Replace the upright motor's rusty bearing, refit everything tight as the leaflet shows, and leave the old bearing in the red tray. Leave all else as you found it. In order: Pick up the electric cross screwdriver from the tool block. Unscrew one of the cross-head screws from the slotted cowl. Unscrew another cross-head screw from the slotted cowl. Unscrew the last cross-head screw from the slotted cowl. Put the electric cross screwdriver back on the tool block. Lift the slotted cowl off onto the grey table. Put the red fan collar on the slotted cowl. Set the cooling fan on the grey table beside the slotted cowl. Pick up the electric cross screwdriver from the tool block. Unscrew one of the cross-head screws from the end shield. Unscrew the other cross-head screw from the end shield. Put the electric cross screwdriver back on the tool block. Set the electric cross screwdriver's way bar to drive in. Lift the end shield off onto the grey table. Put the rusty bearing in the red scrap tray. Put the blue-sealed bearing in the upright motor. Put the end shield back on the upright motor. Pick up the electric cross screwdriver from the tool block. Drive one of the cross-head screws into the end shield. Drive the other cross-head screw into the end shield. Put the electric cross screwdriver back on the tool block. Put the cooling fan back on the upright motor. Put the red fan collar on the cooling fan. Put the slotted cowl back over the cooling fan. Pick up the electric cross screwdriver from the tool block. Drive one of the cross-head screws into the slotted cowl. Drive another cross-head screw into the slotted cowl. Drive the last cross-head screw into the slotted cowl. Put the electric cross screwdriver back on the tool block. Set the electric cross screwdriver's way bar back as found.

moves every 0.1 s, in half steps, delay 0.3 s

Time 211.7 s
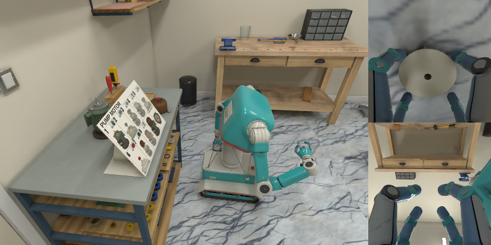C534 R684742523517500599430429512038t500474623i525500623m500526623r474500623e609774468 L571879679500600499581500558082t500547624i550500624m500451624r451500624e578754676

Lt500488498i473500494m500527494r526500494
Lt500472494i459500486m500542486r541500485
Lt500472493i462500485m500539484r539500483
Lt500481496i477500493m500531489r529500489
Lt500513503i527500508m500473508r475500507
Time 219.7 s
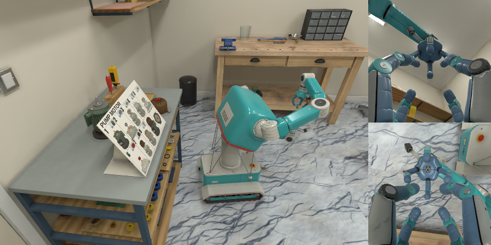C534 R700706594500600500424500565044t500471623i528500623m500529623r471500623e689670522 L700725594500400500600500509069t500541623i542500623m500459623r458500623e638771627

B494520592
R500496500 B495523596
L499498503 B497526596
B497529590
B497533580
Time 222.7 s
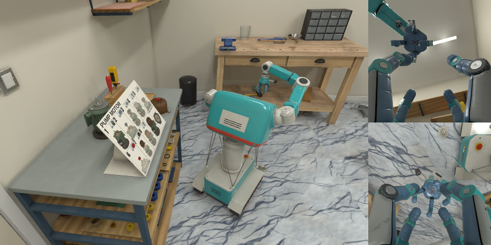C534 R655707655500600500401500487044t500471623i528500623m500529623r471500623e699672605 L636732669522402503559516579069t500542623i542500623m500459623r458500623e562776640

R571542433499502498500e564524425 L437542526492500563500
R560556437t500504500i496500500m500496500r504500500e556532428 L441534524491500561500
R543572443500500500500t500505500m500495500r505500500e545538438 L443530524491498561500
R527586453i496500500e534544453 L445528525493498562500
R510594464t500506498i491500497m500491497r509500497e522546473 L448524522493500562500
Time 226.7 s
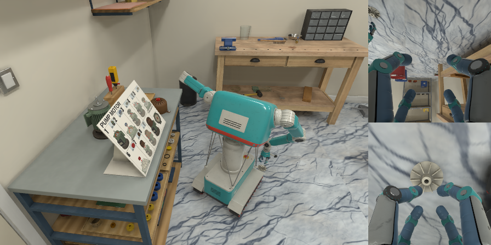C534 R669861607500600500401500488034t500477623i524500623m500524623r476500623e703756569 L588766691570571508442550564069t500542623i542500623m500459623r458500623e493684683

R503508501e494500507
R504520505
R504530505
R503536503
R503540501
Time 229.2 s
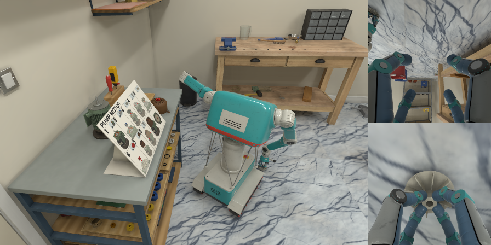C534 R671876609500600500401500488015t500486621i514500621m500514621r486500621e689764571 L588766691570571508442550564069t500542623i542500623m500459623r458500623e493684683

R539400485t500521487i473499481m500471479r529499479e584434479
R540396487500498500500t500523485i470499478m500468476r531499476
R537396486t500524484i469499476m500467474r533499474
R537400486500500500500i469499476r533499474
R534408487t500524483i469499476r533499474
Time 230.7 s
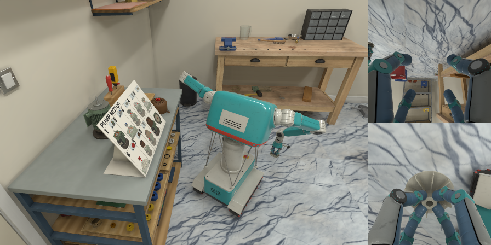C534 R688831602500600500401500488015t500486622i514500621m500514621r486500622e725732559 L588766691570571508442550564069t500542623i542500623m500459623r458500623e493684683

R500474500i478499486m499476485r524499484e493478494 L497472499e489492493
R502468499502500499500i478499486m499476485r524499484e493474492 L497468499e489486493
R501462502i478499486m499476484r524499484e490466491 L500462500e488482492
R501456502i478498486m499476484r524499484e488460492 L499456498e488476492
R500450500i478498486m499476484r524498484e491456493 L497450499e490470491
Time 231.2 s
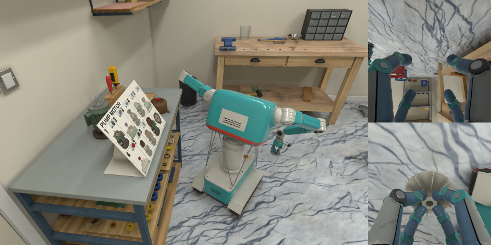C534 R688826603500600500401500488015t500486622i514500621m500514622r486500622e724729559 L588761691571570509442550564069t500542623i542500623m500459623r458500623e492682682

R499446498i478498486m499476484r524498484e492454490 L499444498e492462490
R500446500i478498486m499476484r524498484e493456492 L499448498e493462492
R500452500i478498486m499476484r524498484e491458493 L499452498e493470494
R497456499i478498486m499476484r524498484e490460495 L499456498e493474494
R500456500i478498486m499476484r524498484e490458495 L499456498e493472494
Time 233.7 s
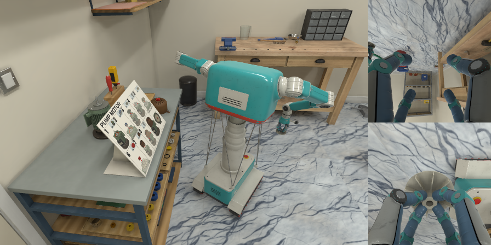C534 R688768603500600501401500488015t500486622i514500621m500514622r486500622e713672550 L588703691571570509442550564069t500542623i542500623m500459623r458500623e484639674

R499456498i478497486m499476484r524497484e494460496 L498456501e499464498
R501456497i478497486m499476484r524497484e494462496 L500456500e499464498
R499456498i478497486m499476484r524497484e494462496 L499456498e499464498
R500458500i478497486m499476484r524497484e493462498 L499458498e499466498
R499456498i478497486m499476484r524497484e493462498 L499458498e499464498
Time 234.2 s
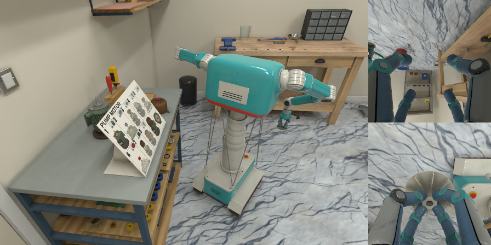C534 R688757603500600501401500488015t500486622i514500621m500514622r486500622e711661549 L587692691571570509442550564069t500542623i542500623m500459623r458500623e484629673

R499456498i478497486m499476484r524497484e494462496 L499458498e499464498
R499458498i478497486m499476484r524497484e492464496 L499456498e499464498
R497454499i478497486m499476484r524497483e492462496 L499454498498500501500e499462498
R498452501i478497486m499476484r524497483e494460496 L500452500e499460498
R500454500i478497486m499476484r524497483e494462496 L500454500e499460498
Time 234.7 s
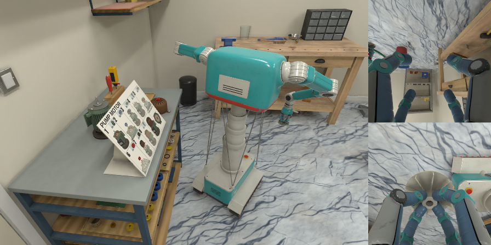C534 R688746602500600501401500488015t500486622i514500621m500514622r486500622e710650548 L588681691571570509442550564069t500542623i542500623m500459623r458500623e484619672

R499458498i478497486m499476484r524497483e492464496 L497458499e499464498
R499464498i478497486m499476484r524497483e490468497 L497464499e499468498
R500470500i478497486m499476484r524497483e491474499 L499472498e502474499
R499478498i478497486m499476484r524497483e495484498 L499480498
R499484498i478497486m499476484r524497483e497492499 L500484500
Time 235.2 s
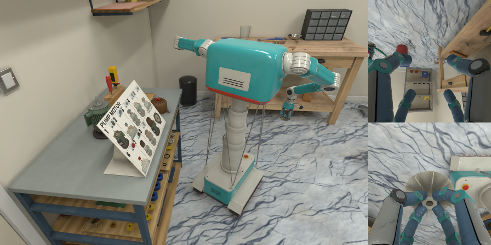C534 R688734602500600501401500488015t500486622i514500621m500514622r486500621e708640547 L587670691570570509442550564069t500542623i542500623m500459623r458500623e483608672

Ri478497486m499476484r524497483e499500496
Ri478497486m499476484r524497483
Ri478497486m499476484r524497483
R500494500i478497486m499476484r524497483
Ri478497486m499476484r524497483
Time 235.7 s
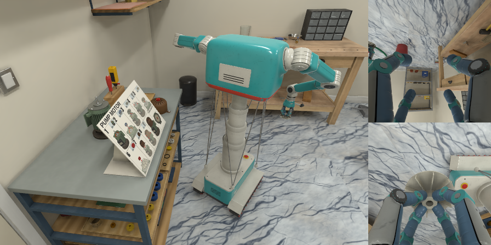C534 R688731602500600501401500488015t500486622i514500621m500514622r486500621e707636546 L588666691570570509442550564069t500542623i542500623m500459623r458500623e484604672

Ri478497486m499476484r525497483
R500494500i478497486m499476484r525497483 L499492498
R500486500i478497486m499476484r525497483e497496497 L499486498e499494498
R500476500i478497486m499476484r525497483e494488496 L499476498e499486498
R499468498i478496486m499476484r525497483e494478496 L497468499e499476498
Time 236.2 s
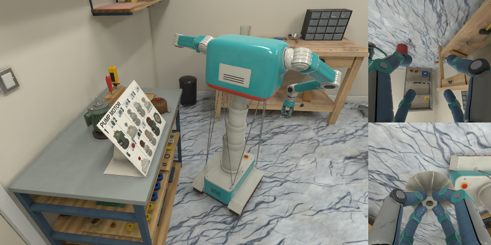C534 R688731602500600501401500488015t500486622i514500621m500514622r486500621e707636545 L588666691570570509442550564069t500542623i542500623m500459623r458500623e484604672

R499460498i478496486m499476484r525497483e494470496 L497460499e499466498
R500450500i478496486m499476484r525497483e496462495 L500452500e499460498
R500444500i477496486m499476485r524497484e499458496 L500444500e499456498
R499444498i477496486m499476485r523497484e500458496 L499444498e499454498
R499452498i477496485m499476484r523496484e499462496 L499450498e499458498
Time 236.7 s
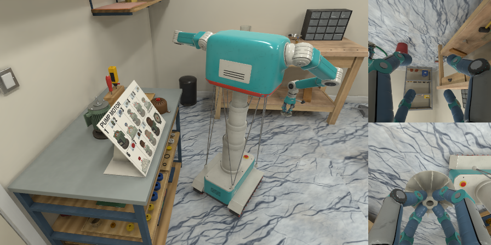C534 R688723602500600501401500488015t500486622i515500621m500514622r487500621e706631544 L587658691571570509442550564069t500542623i542500623m500459623r458500623e483598671

R499456498i477496485m499476484r523496484e497464497 L499454498e500460500
R500458500i477496485m499476484r523496484e496464500 L499460498e500464500
R498458501i477496485m499476484r523496484e496464500 L499460498e500464500
R497454499i477496485m499476484r523496484e497462499 L500454500e500462500
R499456498t500518489i477496485r523496484e497464499 L500456500e500462500
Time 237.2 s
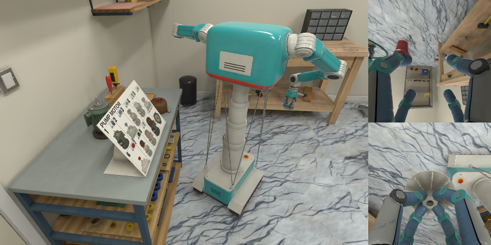C534 R688710602500600501401500487015t500486622i515500621m500514622r487500621e706620543 L587645691570570509442550564069t500542623i542500623m500459623r458500623e483586671

R501458497i477496485r523496484e496464500 L499460498e500464500
R499458498i477496485m499477485r523496484e496462500 L497458499e500462500
R500454500i477496485r523496484e496460500 L497454499e500458500
R500452500i477496485r523496484e497460499 L499450498e500456500
R500452500i477496485r523496484e497460499 L499452498e500458500
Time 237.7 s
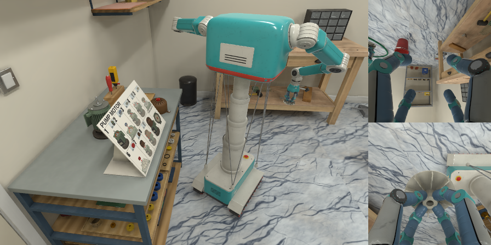C534 R688699602500600501401500487015t500486622i515500621m500514622r487500621e705609542 L588634691570570509442550564069t500542623i542500623m500459623r458500623e483576671

R499454498i477496485r523496484e497462499 L500456500e500460500
R499454498i477496485r523496485e497460499 L500454500e500458500
R499454498i477496485r523496485e497460499 L499452498e500458500
R499456498i477496485r523496485e497462499 L497454499e500460500
R499456498i477496485r523496485e497462499 L497456499e500462500
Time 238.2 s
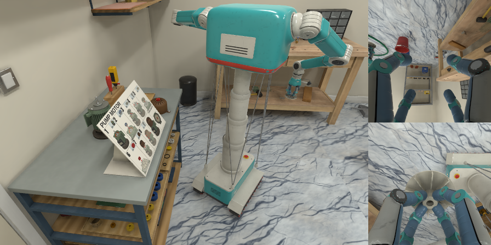C534 R688686602500600501401500487015t500486622i515500621m500514622r487500621e705598541 L588622691570570509442550564069t500542623i542500623m500459623r458500623e483564670

R500454500i477496485r523496485e497462499 L499454498e500460500
R500454500i477496485r523496485e496464500 L499456498e500462500
R500462500i477496485r523496485e494466500 L499464498e502466499
R499474498i476496485r523496485e492474501 L497474499e502474499
R497484499i476496485r523496485e494488500 L499484498
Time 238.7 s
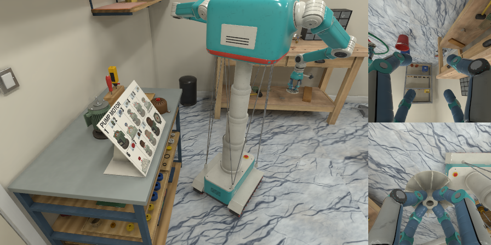C534 R688675602500600501401500487015t500486622i515500621m500514622r487500621e704587541 L588610691570570509442550564069t500542623i542500623m500459623r458500623e483553670

R497492499i476496485r523496485e497500499 L500492500
Ri476496485r523496485
Ri476496485r523496485
R500494500499500498500i476496485r523496485
Ri476496485r523496485
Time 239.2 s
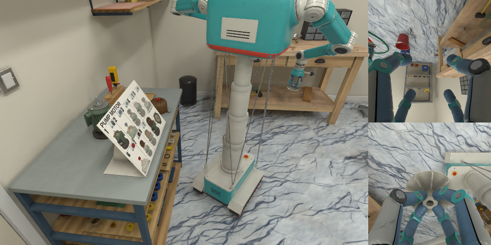C534 R687671602499600501401500487015t500486622i515500621m500514622r487500621e703582540 L587606691570570509442550564069t500542623i542500623m500459623r458500623e483548670

R499496498500500500500i476496485r523496485
R505494496500504500500i476496485r523496485
R516486492500512500500i476496485r523496485
R529476487500520500500i476496485r523496485e509498473
R544466479500530500500i476496485r523496485e511498460
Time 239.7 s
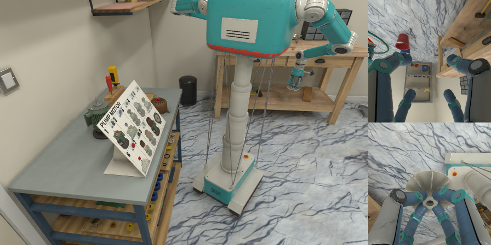C534 R688670602500600500401500488015t500486622i515500621m500514622r487500621e703582540 L587606691570570509442550564069t500542623i542500623m500459623r458500623e483547670

R560456471500538500500i476496485r523496485e515492449
R571446463500544500500i476496485r523496485e519486442
R581436453500550500500i476496485r523496485e518482434
R587424446500552500500i476496484r522496485e516476430
R592412438500552500500i476496484r522495485e516470428
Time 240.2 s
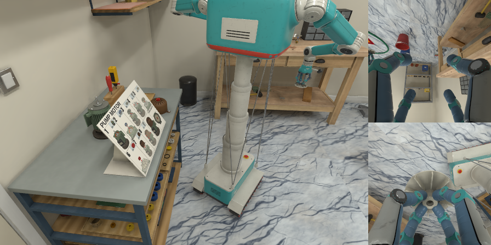C534 R699662597500600500401500514015t500486622i515500621m500514622r487500621e706580532 L587606691571570509442550564069t500542623i542500623m500459623r458500623e483547670

R592404431498552501500t500519488i475496483m500476484r523496484e515464426
R587398429498548501500t500521486i472496480m500473481r527496481e510462430
R580394427500546500500t500524483i469496476m500470477r530496477e507458433
R571392427500542500500t500525482i467496474m500468475r531496475e505454438
R561392428498536501500i467496474r531496475e503454445
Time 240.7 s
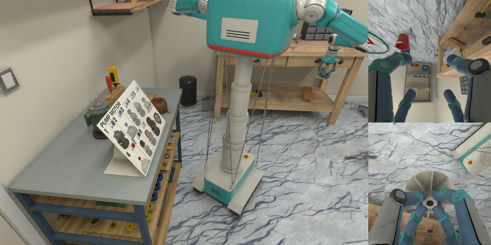C534 R723640581500600500419500559015t500486622i515500621m500514622r487500621e710573512 L588606691570570509442550564069t500542623i542500623m500459623r458500623e483547670

R548396435498530501500t500524483i467496474r531496475e501456452
R537406444500526500500t500523484i467496474r531496476e500458460 L499498498
R529418451500522500500i467496474r531496476e499464468
R519432461498516501500t500520487i471496479m501472480r527496481e498472477
R512448470498512501500t500516490i476495484m501477485r522495486e499480485
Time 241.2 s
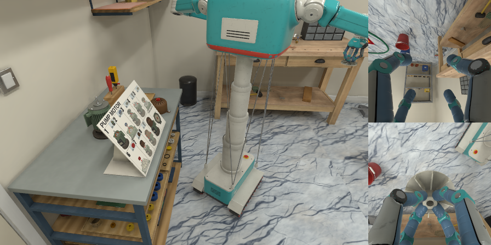C534 R740611562500600500445500583014t500486621i515500621m500514621r487500621e711561496 L587606691570570509442550564069t500542623i542500623m500459623r458500623e483547670

R506468483500508500500i476495484m501477486r522495486e498488490
R502486493t500518489i476495484m501477486r522495486
Ri476495484m501477486r522495486
Ri476495484m501477485r522495486
Ri476495484m501477485r522495486
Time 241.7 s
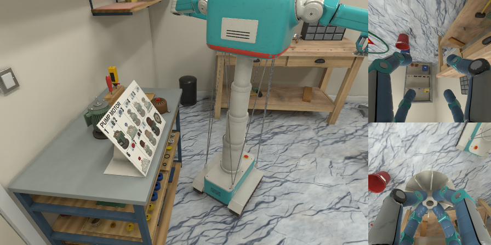C534 R743597554500600500455499590015t500486621i515500621m500514622r487500621e711554490 L588606691570570509442550564069t500542623i542500623m500459623r458500623e483547670

Ri476495484m501477485r522495486
R499496498i476495484m501477485r522495486
Ri475495484m501477485r522495486
Ri475495484m501477485r522495486 B500500497
Ri475495484m501477485r522495486 B500500494
Ri475495484m501477485r522495486 B500500488
Ri475495484m501477485r522495486 B500500483
Ri475495484m501477485r522495486 B500499479
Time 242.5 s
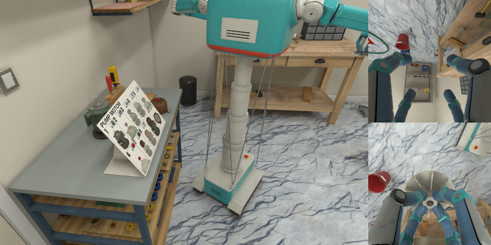C534 R743597554500600500455500589015t500486621i515500621m500514622r487500621e711553490 L588606691570570509442550564069t500542623i542500623m500459623r458500623e483547670

Ri475495484m501477485r522495486 B500499476
R499498498i475495484m501477485r522495486 B500498473
Ri475495484m501477485r522495486 B500497469
Ri475495484m501477485r522495486 B500497465
R499498498i475495484m501477485r522495486 B500496461
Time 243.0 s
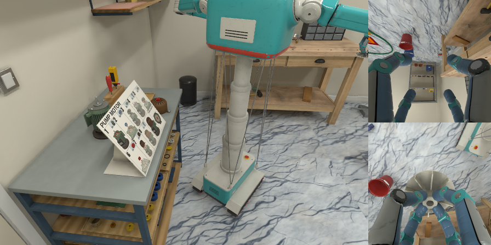C534 R742597545500600500461500592015t500486621i515500621m500514622r487500621e706553483 L595606690571570504446550567069t500542623i542500623m500459623r458500623e489547676

Ri475495484m501477485r522495486 B500495458
Ri475495484m501477485r522495486 L502498499 B500494455
Ri475495484m501477485r522495486 B500493451
Ri475495483m501477485r522495486 B500492447
Ri475495483m502477485r522495486 B500490444
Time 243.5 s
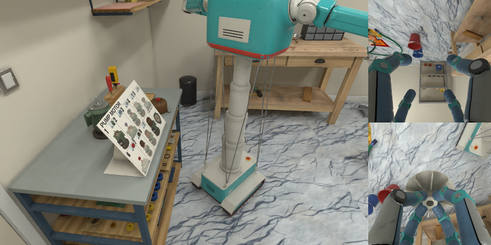C534 R738597524500600500473500596015t500486621i515500621m500514622r487500621e694553468 L611606688571570495455550574069t500542623i542500623m500459623r458500623e504547688

R499498498i475495483m502477485r522495486 B500489442
R499498498i475495483m502477485r522495486 L502498499 B500488439
Ri475495483m502477485r522495486 B500486438
Ri475495483m502477485r522495486 B500485435
Ri475495483m502477485r522495486 B500483434
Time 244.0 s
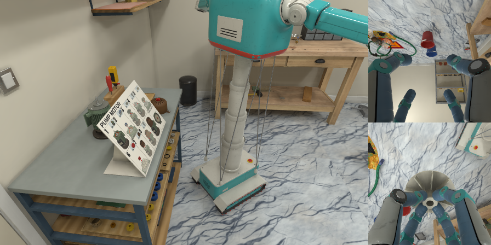C534 R727597495500600500493500600015t500486621i515500621m500514622r487500621e673553448 L635606681569570481471550581069t500542623i542500623m500459623r458500623e531548702

Ri475495483m502477485r521495486 B500481432
Ri475495483m502477485r521495486 B499480431
R499498498i475495483m502477485r521495486 B499478430
Ri475495483m502477485r521495486 B499476426
Ri475495483m502477485r521495486 L501496497 B499473426
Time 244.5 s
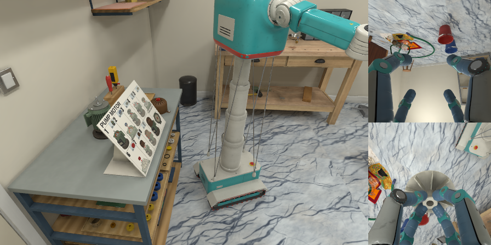C534 R706597462500600500518500598015t500486621i515500621m500514622r487500621e641553430 L665606665561570464492550586069t500542623i542500623m500459623r458500623e569548712

Ri475495483m502477485r521495486 B498471427
Ri475495483m502477485r521495486 B498469425
Ri475495483m502477485r521495486 B498467424
Ri475495483m502477485r521495486 B498464427
Ri475495483m502477485r521495486 B497461428
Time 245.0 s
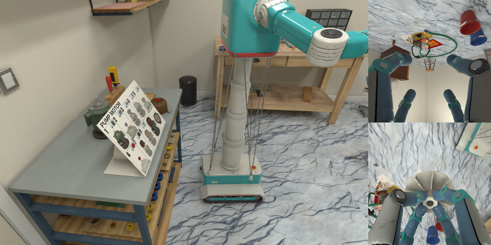C534 R673597432500600500546500589015t500486621i515500621m500514622r487500621e601553421 L693606638548570448518550585069t500542623i542500623m500459623r458500623e614548711

Ri475495483m502477485r521495486 L498498501 B498459421
Ri475495483m502477485r521495486 B499457417
Ri474495482m502476484r522495485 B501454420
R501498497i475495483m502477485r521495487 B503452420
Ri475495483m502477485r521495487 B505450412
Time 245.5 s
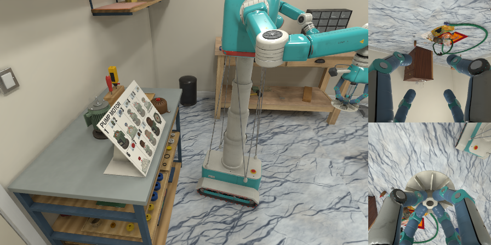C534 R629597413500600500571500570015t500486621i515500621m500514622r487500621e558553425 L712606603530570436543550575069t500542623i542500623m500459623r458500623e660548697

Ri475495483m502477485r521495487 B507448419
Ri475495483m502477485r521495486 B508446429
Ri475495483m502477485r521495486 B507445432
Ri475495483m502477485r521495486 B506443434
Ri475495483m502477485r521495487 B506441438
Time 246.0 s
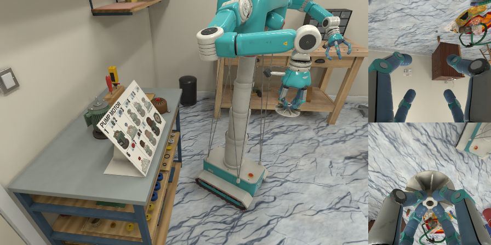C534 R577597408500600500591500542015t500486621i515500621m500514622r487500621e514553443 L719606559506570429566550556069t500542623i542500623m500459623r458500623e702548664

R500498500i475495483m502477485r521495487 B506439439
Ri475495483m502477485r521495487 B506437439
Ri475495483m502477485r521495487 B505436439
R500498500i475495483m502477485r521495487 B504434442
Ri475495483m502477485r521495487 B504432445
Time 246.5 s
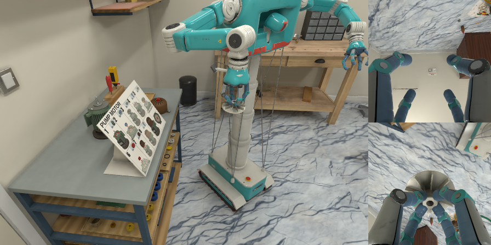C534 R533597417501600500599499512015t500486621i515500621m500514622r487500621e484553470 L715606517484570431580550533069t500542623i542500623m500459623r458500623e731548622

Ri475495483m502477485r521495487 B504429447
Ri475495483m502477485r521495487 L497498499 B503428447
Ri474495483m502477485r521495487 B503427448
Ri474495483m502477485r521495487 B502425451
Ri474495483m502477485r521495487 B502422457
